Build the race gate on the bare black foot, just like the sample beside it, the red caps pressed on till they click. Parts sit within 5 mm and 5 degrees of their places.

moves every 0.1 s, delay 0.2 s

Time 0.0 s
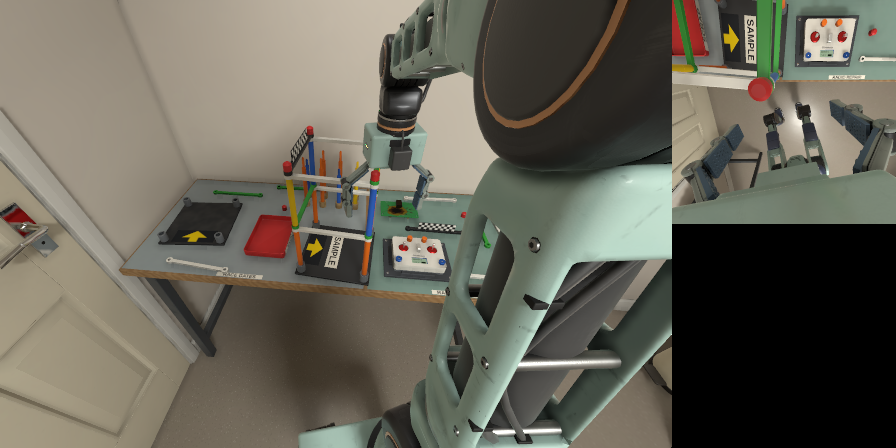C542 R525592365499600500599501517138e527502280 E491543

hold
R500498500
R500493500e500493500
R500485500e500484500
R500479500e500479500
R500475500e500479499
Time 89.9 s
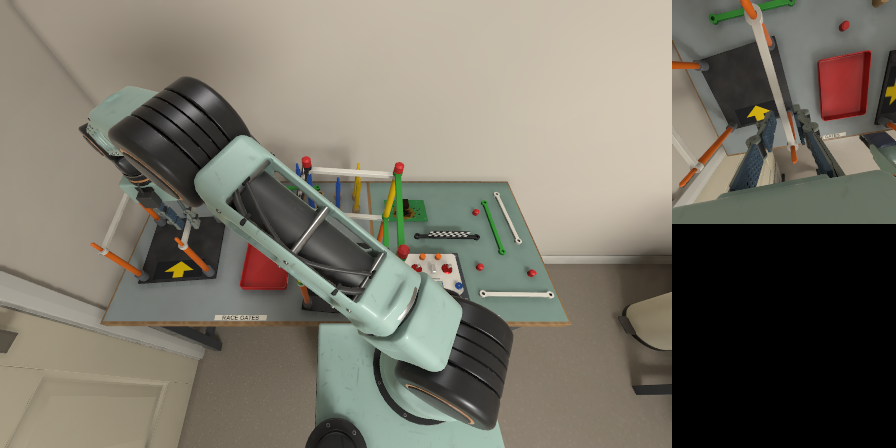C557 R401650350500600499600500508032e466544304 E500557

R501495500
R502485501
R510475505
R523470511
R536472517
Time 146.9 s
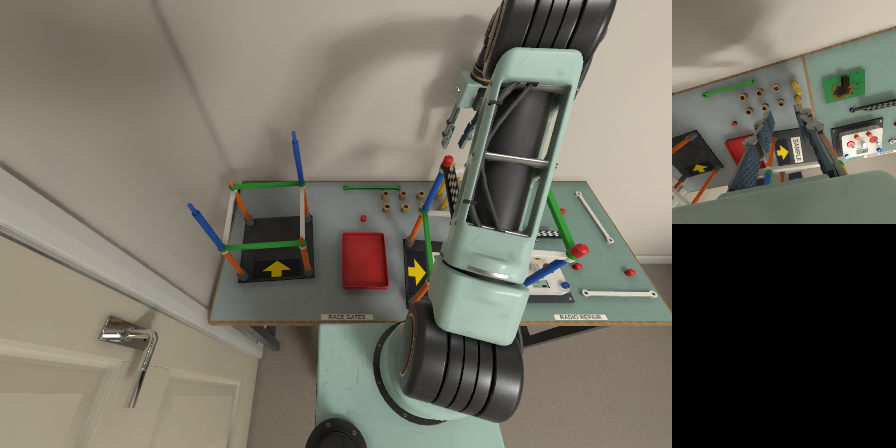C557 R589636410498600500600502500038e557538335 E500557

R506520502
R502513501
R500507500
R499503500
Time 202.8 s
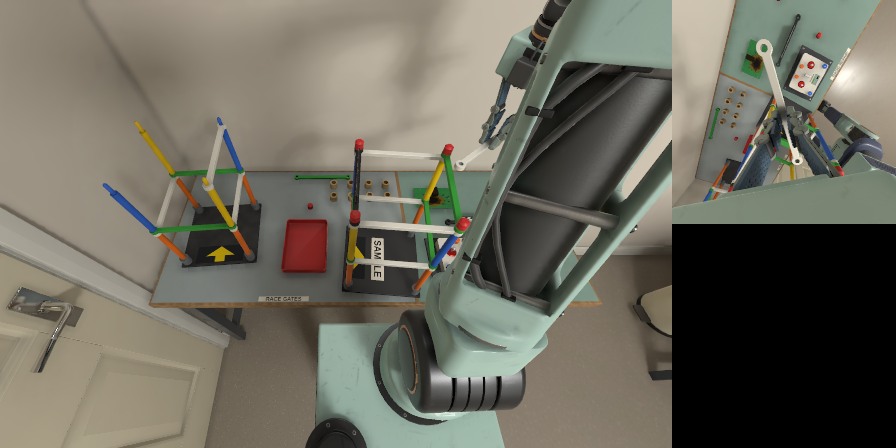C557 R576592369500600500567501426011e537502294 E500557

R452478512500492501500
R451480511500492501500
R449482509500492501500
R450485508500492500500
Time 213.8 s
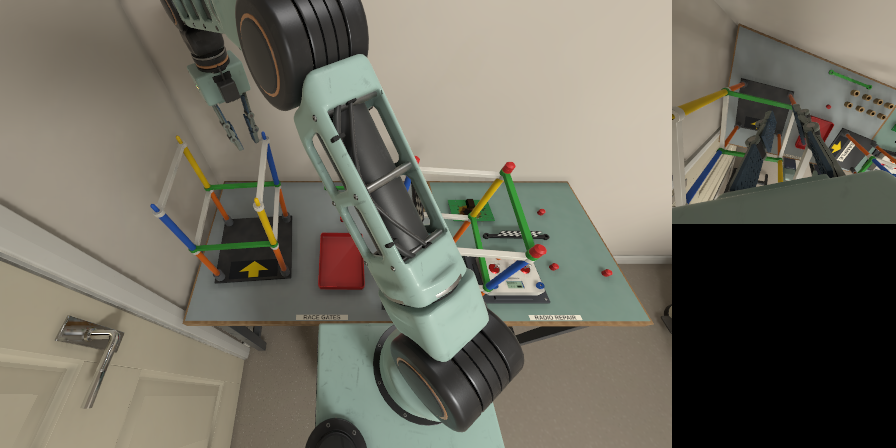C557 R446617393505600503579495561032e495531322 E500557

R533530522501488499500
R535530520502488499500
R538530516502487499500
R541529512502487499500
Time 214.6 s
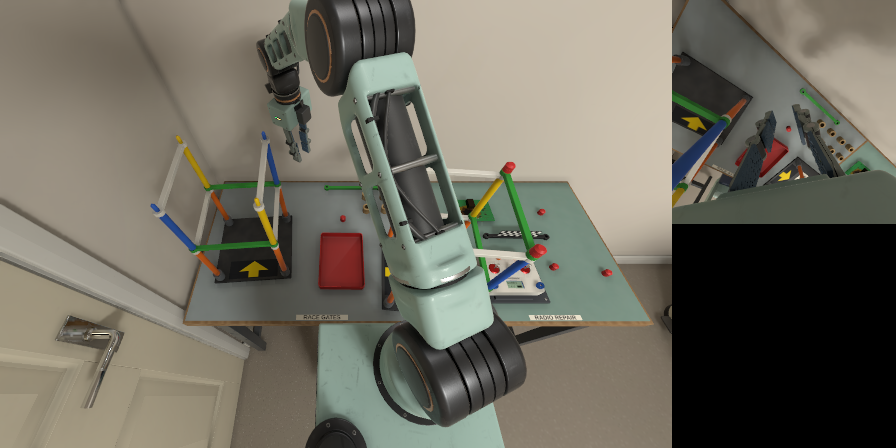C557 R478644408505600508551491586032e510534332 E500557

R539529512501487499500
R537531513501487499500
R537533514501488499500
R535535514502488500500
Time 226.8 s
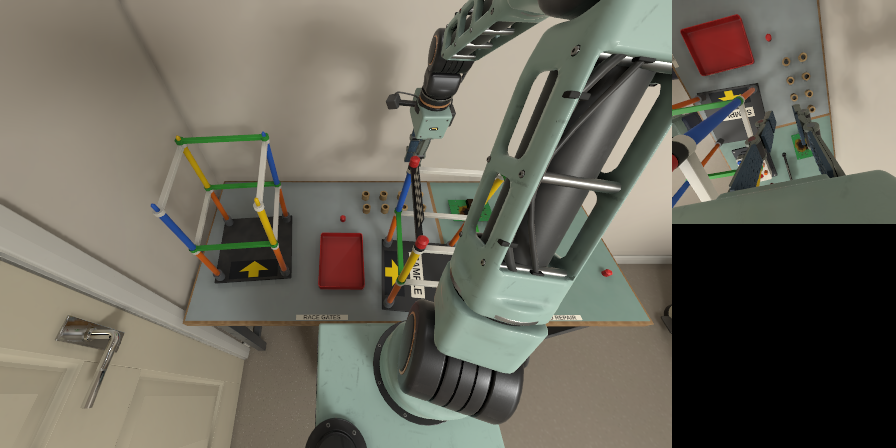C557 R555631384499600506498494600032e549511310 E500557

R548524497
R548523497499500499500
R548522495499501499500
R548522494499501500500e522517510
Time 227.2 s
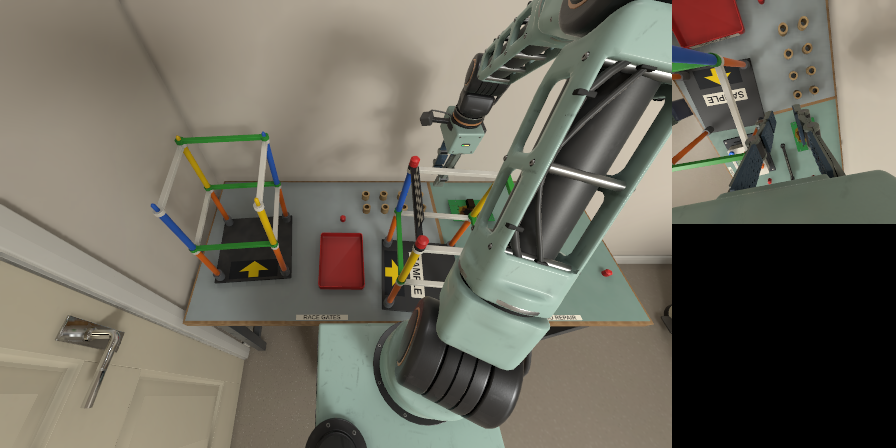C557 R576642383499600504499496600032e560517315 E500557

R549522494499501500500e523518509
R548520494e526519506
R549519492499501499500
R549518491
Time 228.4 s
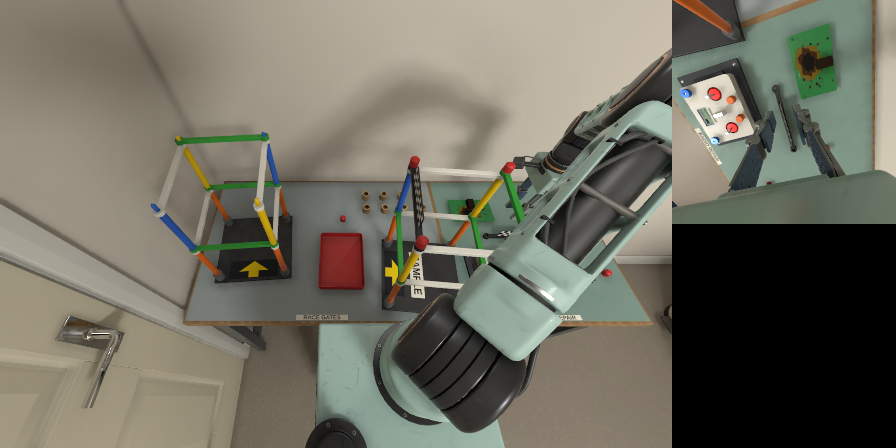C557 R640668372499600500502500600032e595549318 E500557

R522527494
R511522498
R505517499
R501510500
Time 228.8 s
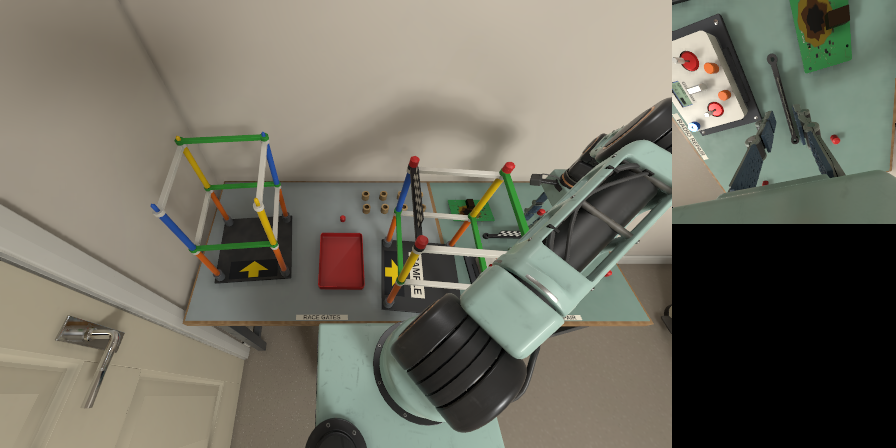C557 R653680369499600500502500600032e602561317 E500557

R500505500500500500500
hold
hold
hold
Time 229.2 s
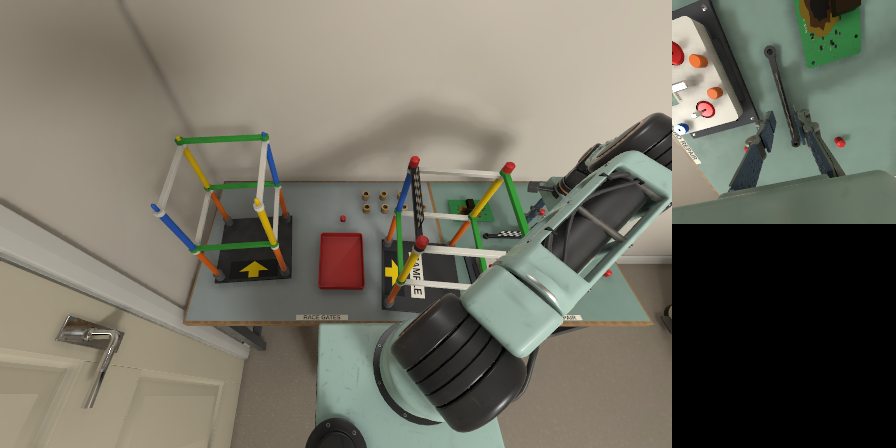C557 R653683369499600501502500600032e603564318 E500557

hold
hold
R500506500
R499512501
R499520502
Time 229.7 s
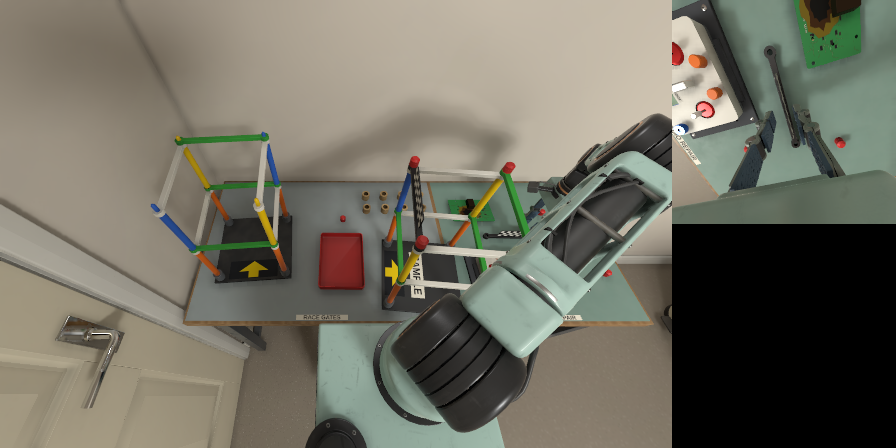C557 R653684369499600501502499600032e603564318 E500557

R500524502
R500523500
R501515500
R500509500
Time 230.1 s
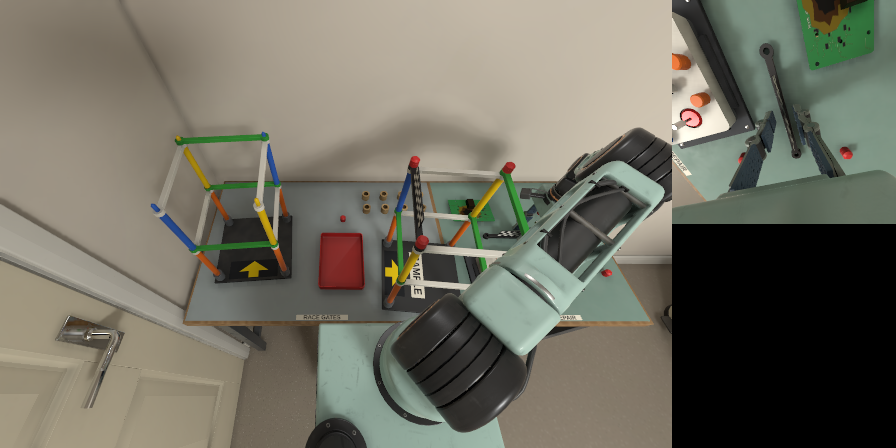C557 R653693369499600500502500600032e603571319 E500557

R500505500
hold
hold
hold
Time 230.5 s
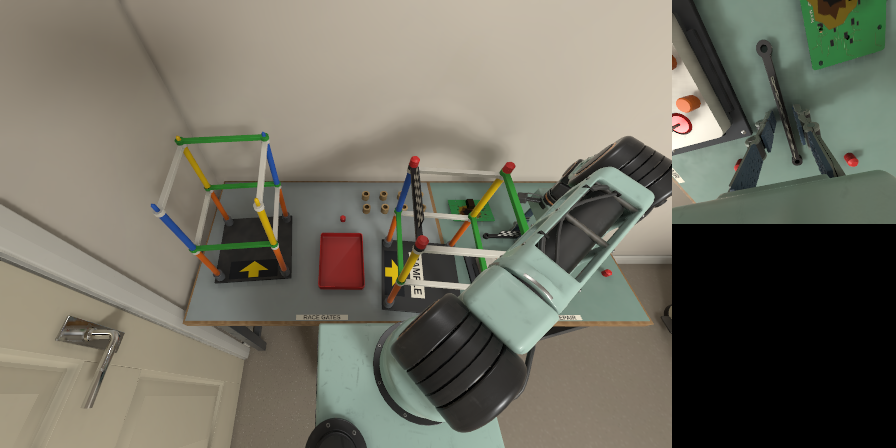C557 R653696369499600500502500600032e604574320 E500557

R500500500500500500468
hold
hold
hold
hold
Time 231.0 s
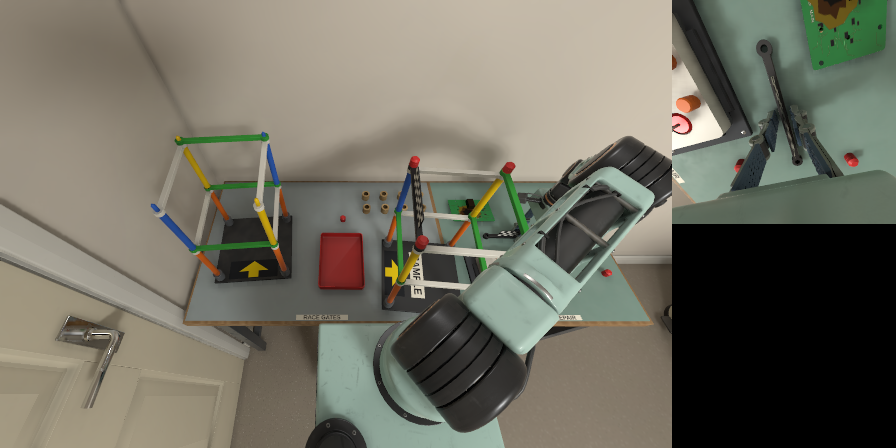C557 R653696369499600500502500600012e604574319 E500557

hold
hold
hold
hold
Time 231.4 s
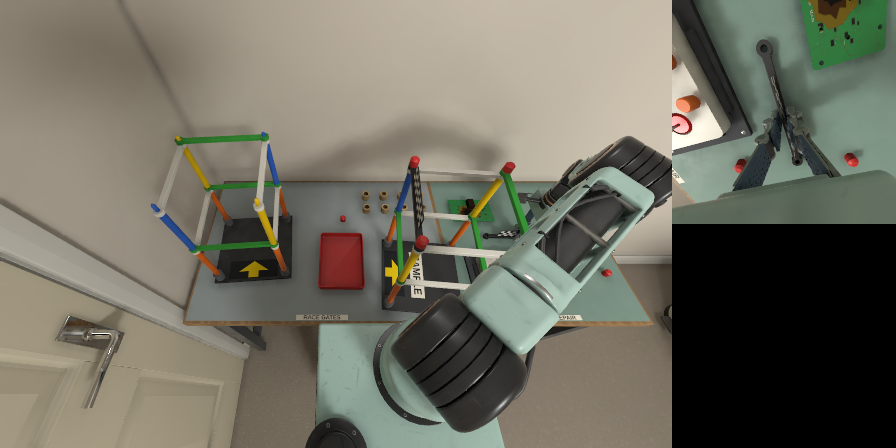C557 R653696369499600500502500600011e604574319 E500557

hold
R500489500
R498477501
R493464503
R484458505
R472459509499499500500
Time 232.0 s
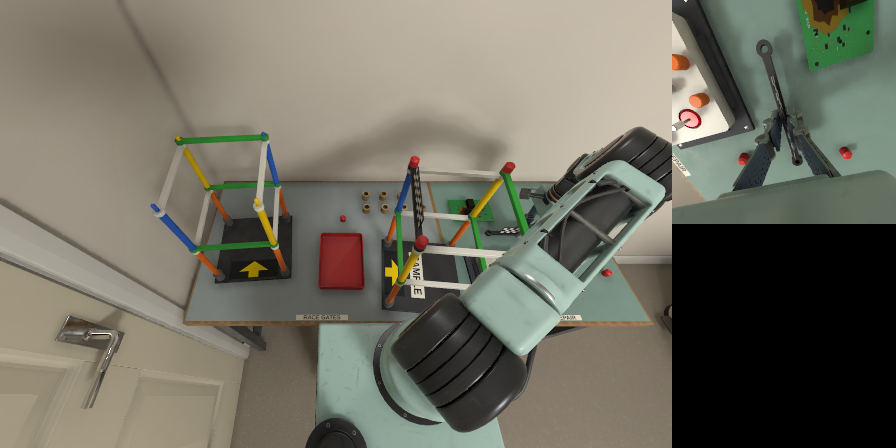C557 R652687370500600501502499600011e602565319 E500557

R462467512
R454475514e473467508
R451482514500499501500e472472509
R449485513
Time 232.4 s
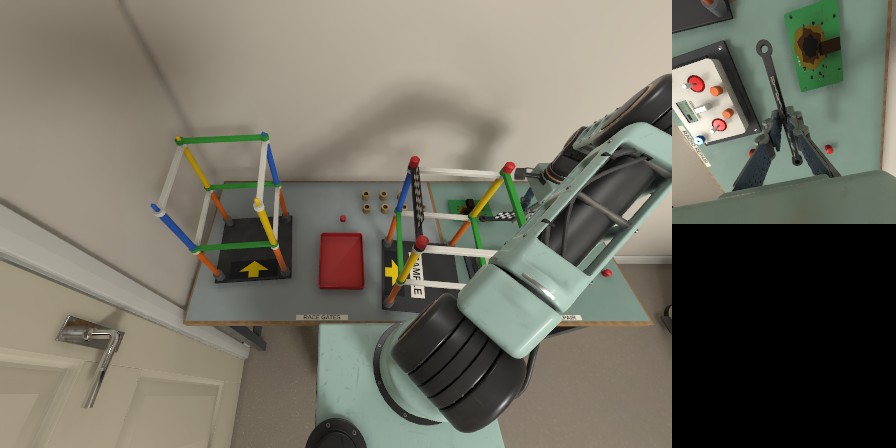C557 R636672375500600500501500600011e593548320 E500557

R448487512
R448487511
R448486510
R448485508500499501500
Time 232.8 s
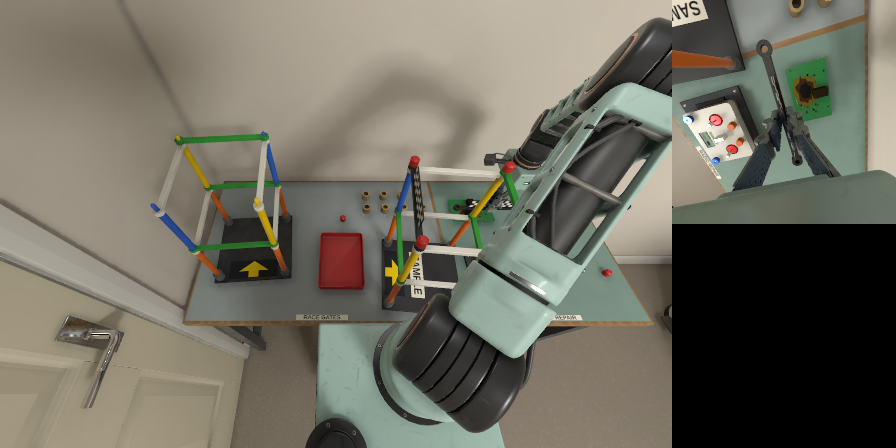C557 R614666380500600501500499600011e580537323 E500557

R448483507
R449480505499499500500
R450478504
R451476502
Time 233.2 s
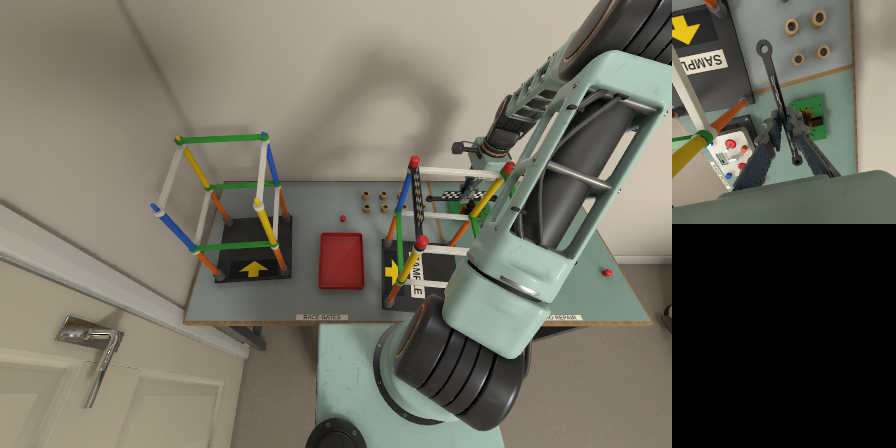C557 R591659383500600500499500600011e568528323 E500557

R452475500500499501500
R453473499
R454472498
R453471496
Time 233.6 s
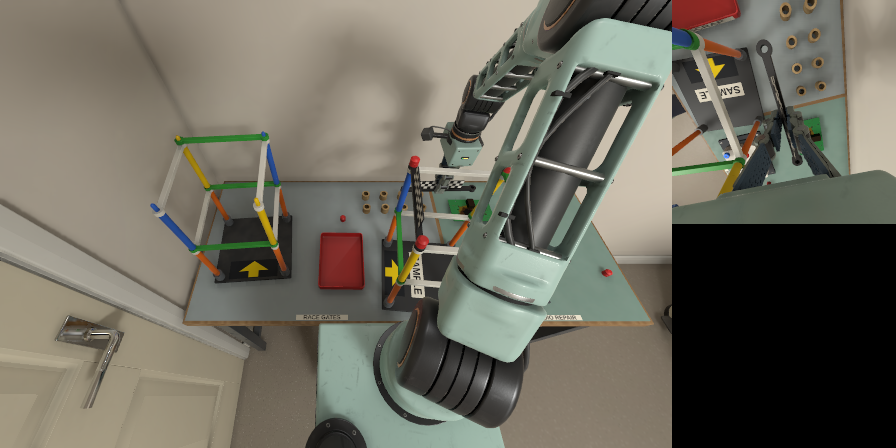C557 R570648383500600501498499600011e556519319 E500557

R454470494
R454470494499499500500
R455470493
R455470492
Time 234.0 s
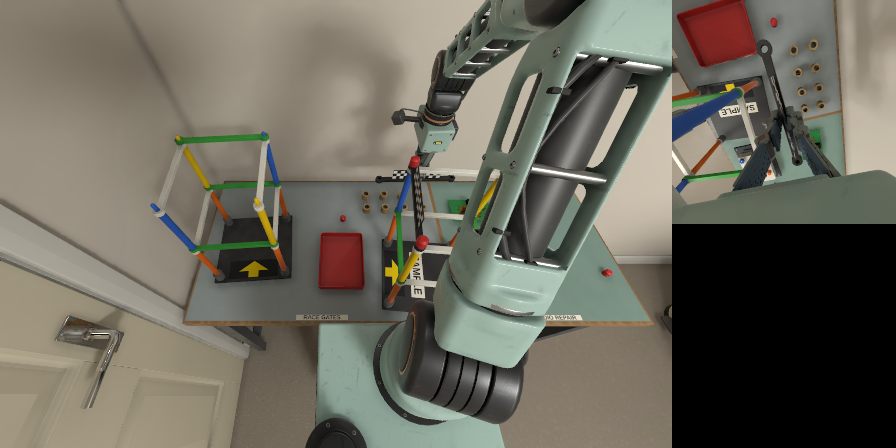C557 R550635381500600500497500600011e545511311 E500557

R456470491500499501500
R455471490
R455471489
R455472487
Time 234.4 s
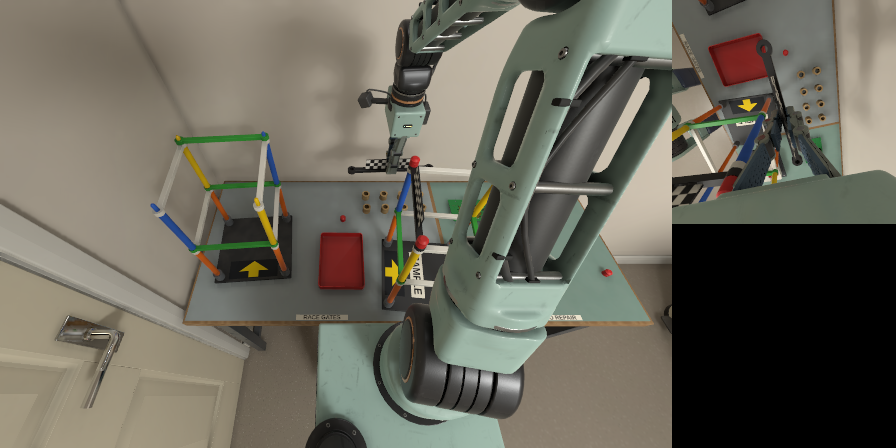C557 R530621376500600500496500600011e538505302 E500557

R455472486
R455474485499499500500
R454474484
R454476483
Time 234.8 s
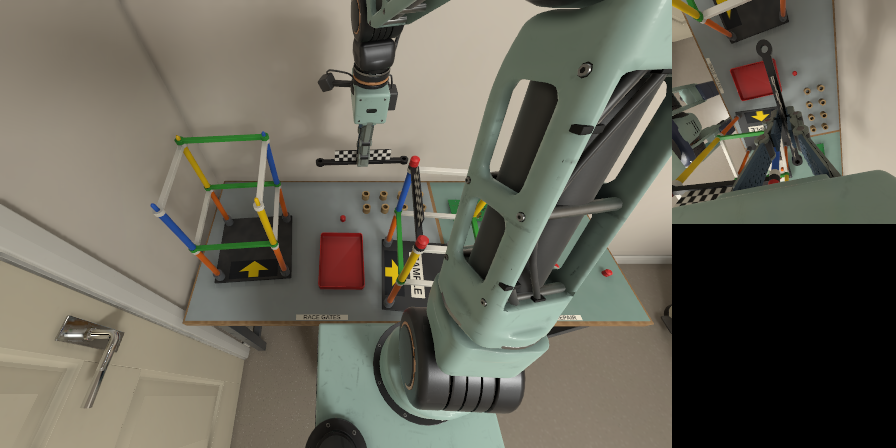C557 R510609370500600500495500600011e532502294 E500557

R454478481500499501500
R454480481
R453481480
R452483478
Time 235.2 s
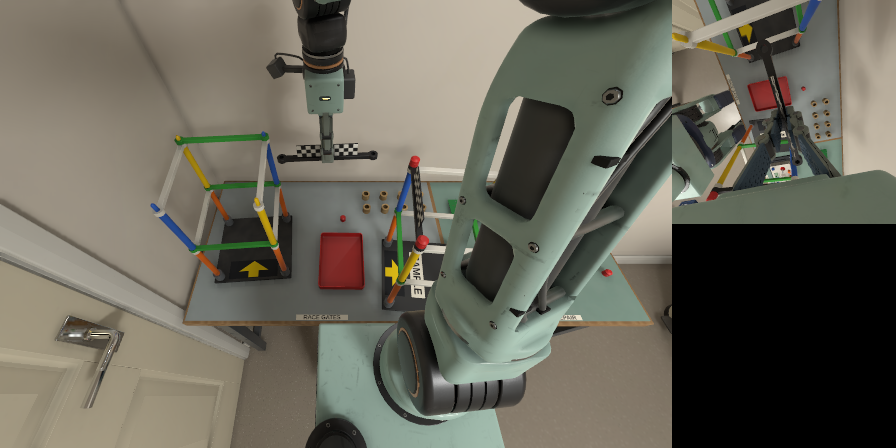C557 R490599362500600500494500600011e528500288 E500557

R453485477
R453487477500499500500
R453489476
R452492475499499501500
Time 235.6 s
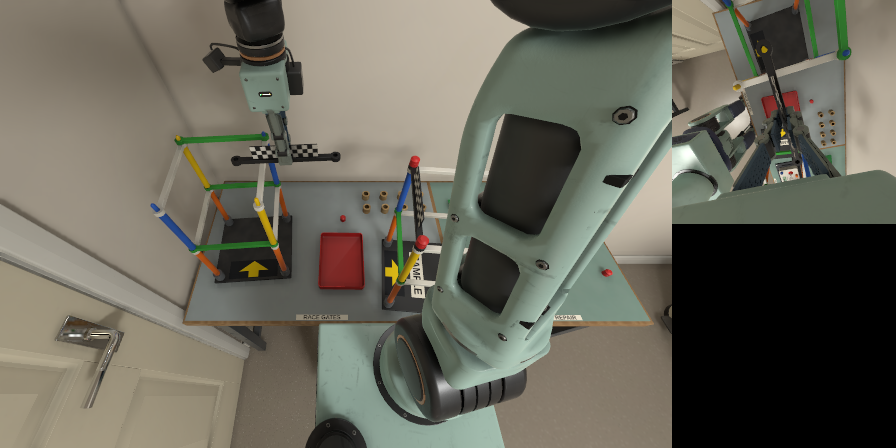C557 R470592352500600500494500600011e524500287 E500557

R452494474
R453498474
R454503474
R462510478500499500500
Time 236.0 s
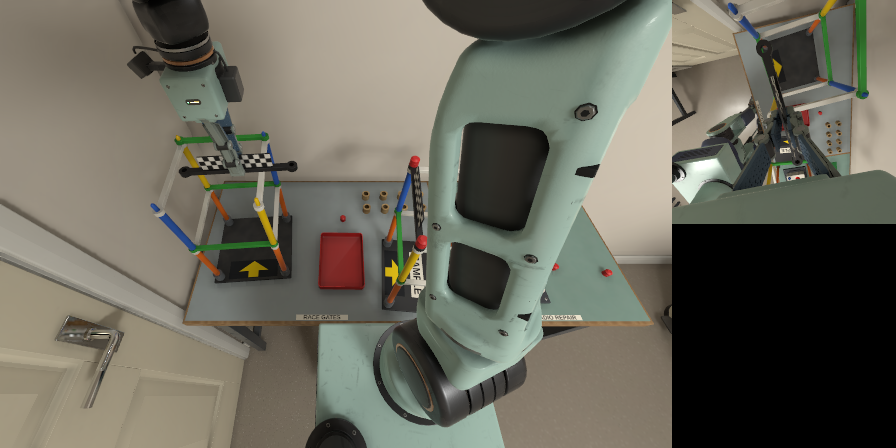C557 R449590340500600499493501600011e518502290 E500557

R473515484
R485516491
R493514496
R498509499500500501500
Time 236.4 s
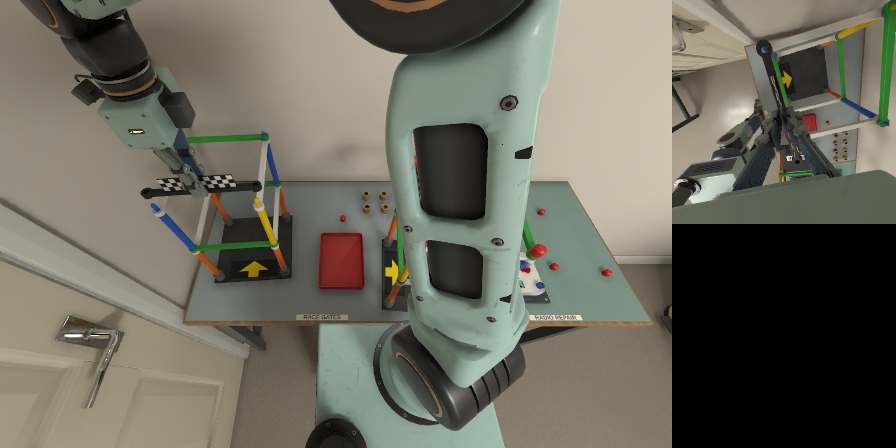C557 R436595333501600499492501600011e511505293 E500557

R500505500
R501503500
hold
hold
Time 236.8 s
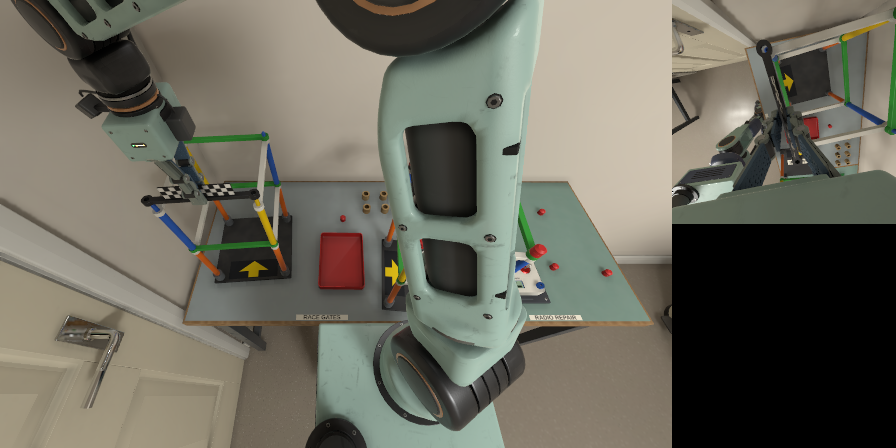C557 R436598333500600499492501600011e511505294 E500557

hold
R500501500
R500503501
R500505501
R500505500
R500505500
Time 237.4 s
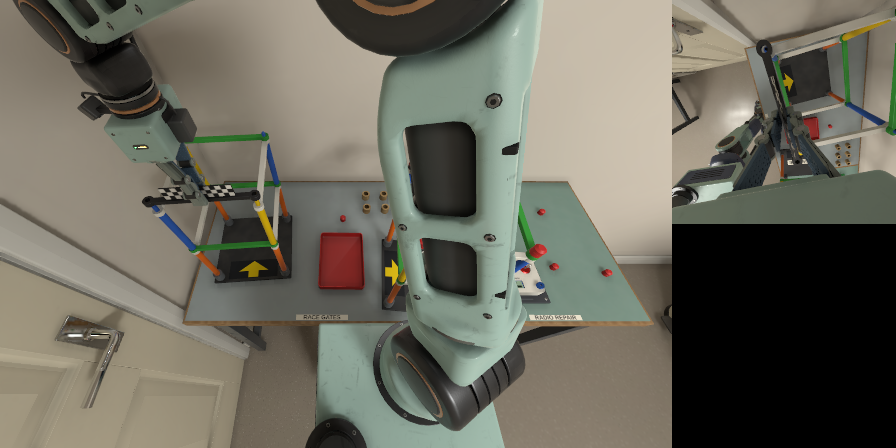C557 R436599333500600499492501600011e510505294 E500557

R500505500
R500506500
R500506500
R500505500
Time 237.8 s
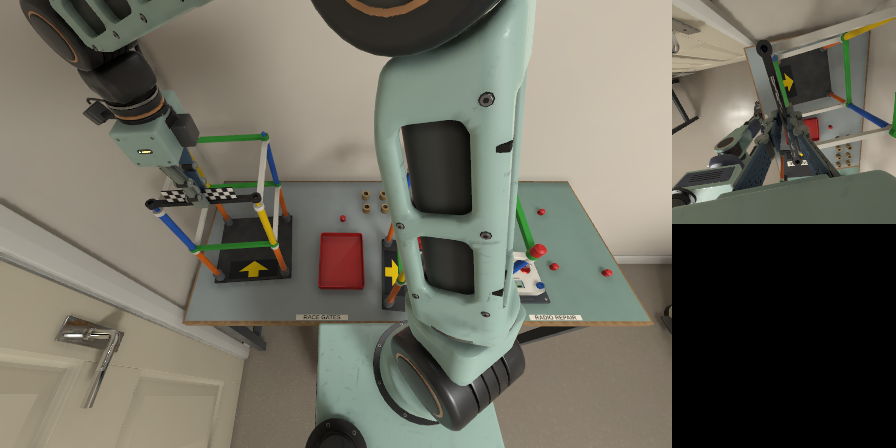C557 R436602333500600499492501600011e510506295 E500557

R500505500
R500505500
R500505500
R500504500
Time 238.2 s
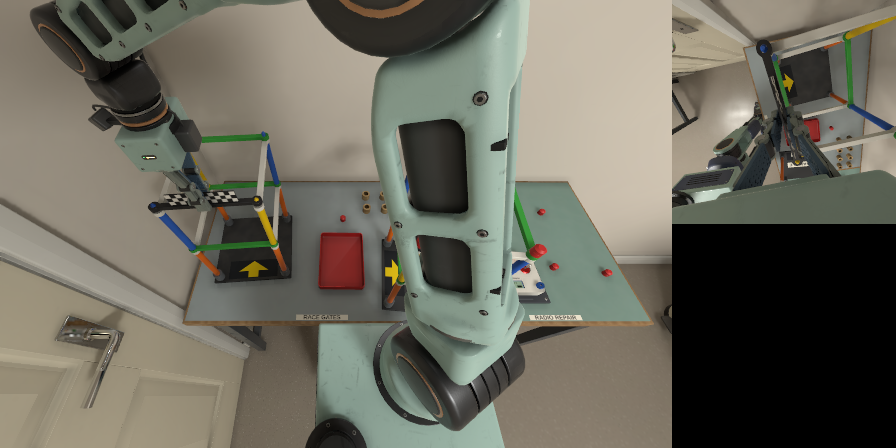C557 R436604333500600499492501600011e510506295 E500557

hold
hold
hold
R500500500
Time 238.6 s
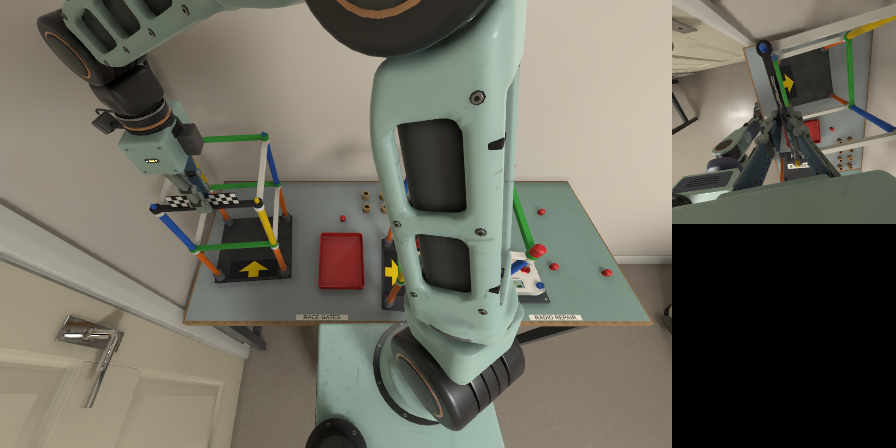C557 R436605333500600499492501600011e510506295 E500557

hold
hold
hold
R500500500500500500529
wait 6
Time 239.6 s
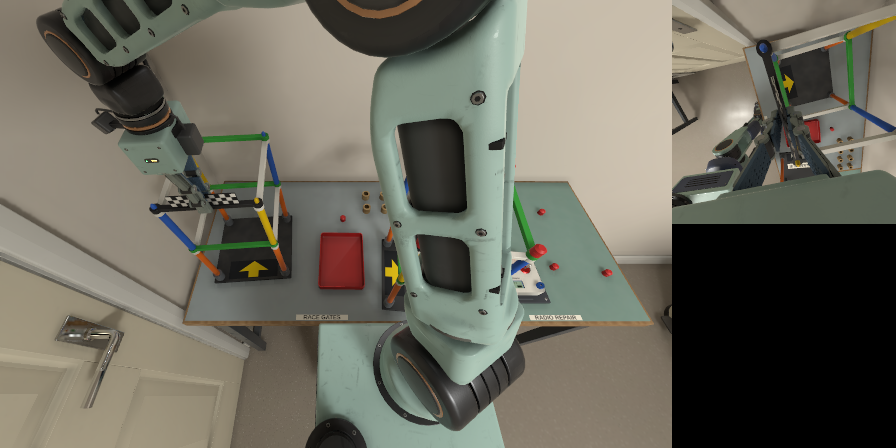C557 R436605333500600499492501600020e510506295 E500557

hold
R500497500
R501488500
R503476502500501500500
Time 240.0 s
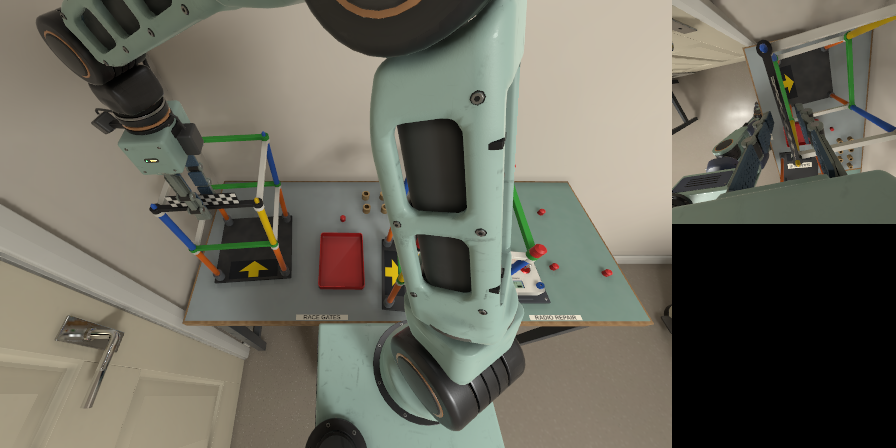C557 R436605333500600499492501600040e510506295 E500557

R508462505500503500500
R514455510500504500500
R522455516500504500500
R529460521499505499500
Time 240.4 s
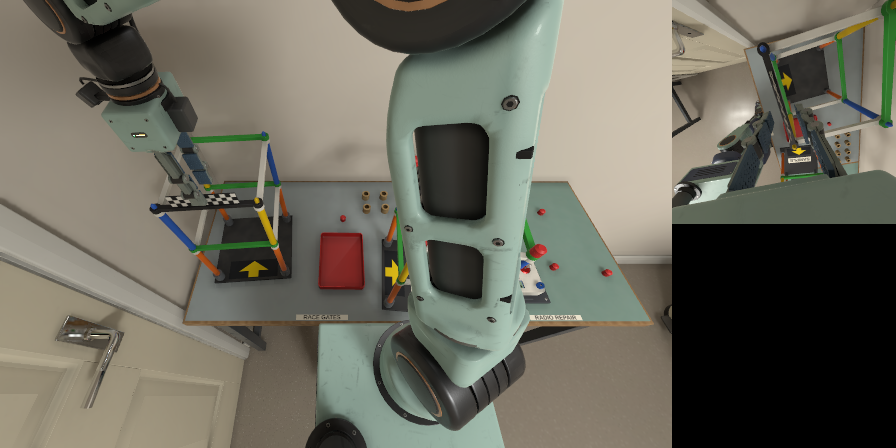C557 R439590335499600500495500600040e514503291 E500557

R535466525499505499500
R538471527500504500500
R542477528500504500500
R544481529500504499500
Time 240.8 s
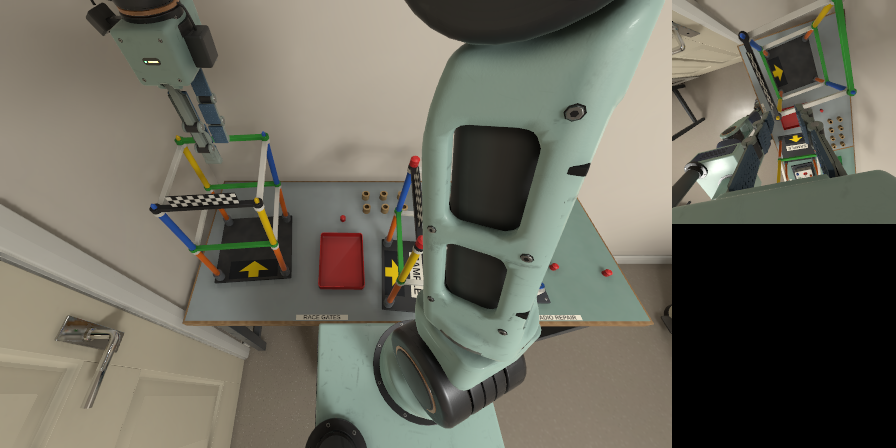C557 R453574345499600499502501600040e520501288 E500557

R545486529500504499500
R546489529500505499500
R547493528500505500500
R548497528500504500500
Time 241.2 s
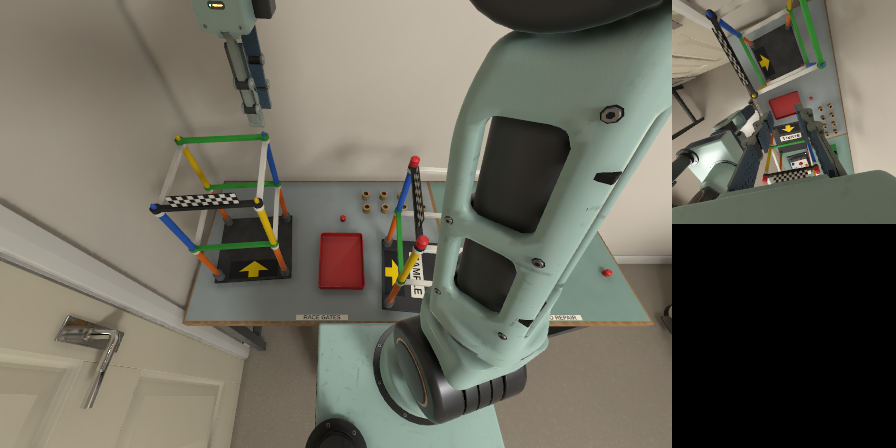C557 R473567358499600499509501600040e525500288 E500557

R548501527501504499500
R549504526501505499500
R549508524500504499500
R550512522500504500500
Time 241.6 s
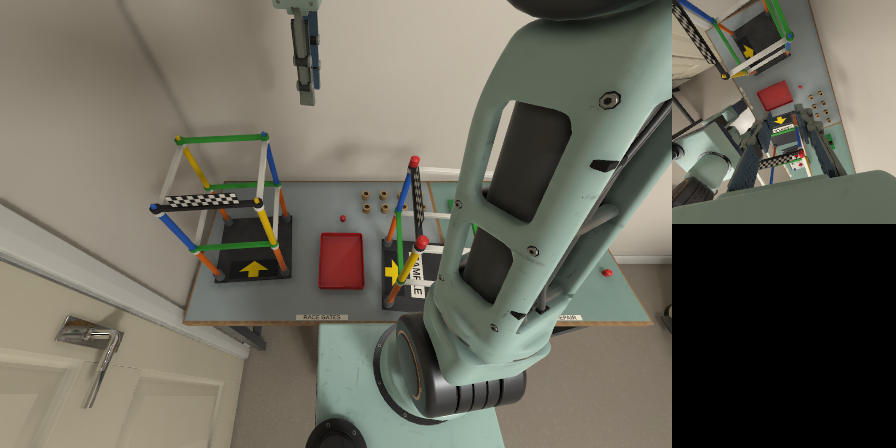C557 R494567370499600500515501599040e529501290 E500557

R549516519500505500500
R549519517500505499500
R549522515501504499500
R547525512501504499500
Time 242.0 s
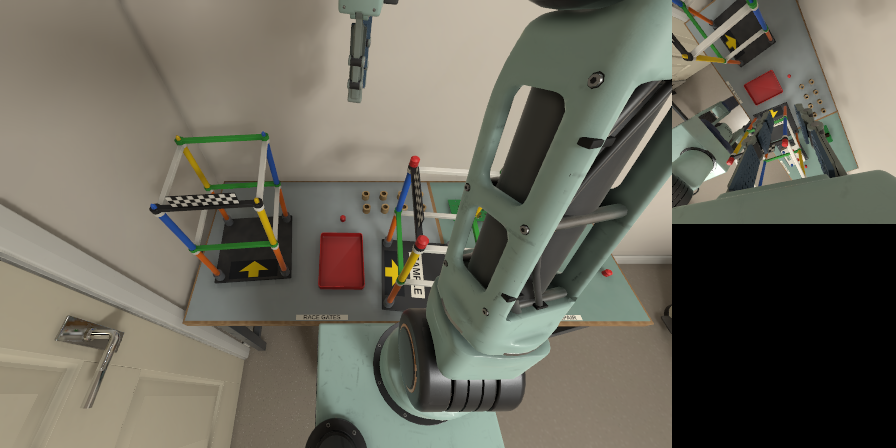C557 R515574379499600499522501598040e533502294 E500557

R547527509500505500500
R546529507500504500500
R546532505501504499500
R545532502501505499500
